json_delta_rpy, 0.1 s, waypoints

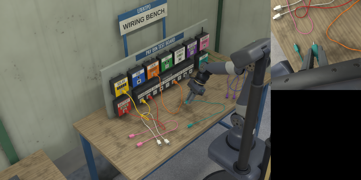R 375 101 115, 16 48 -86, 96 -29 1, 14. Base. Camera -602 1150 1242, 67 -46 -58, -62 -78 -8

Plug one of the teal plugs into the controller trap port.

{"arm": {"position": {"x": 14.1, "y": -21.5, "z": 18.3}, "rotation": {"roll": -0.1, "pitch": 0.0, "yaw": -4.9}, "grip": 0.00}, "base": {"forward": -0.1, "left": 0.0, "turn_left": 0.0}}
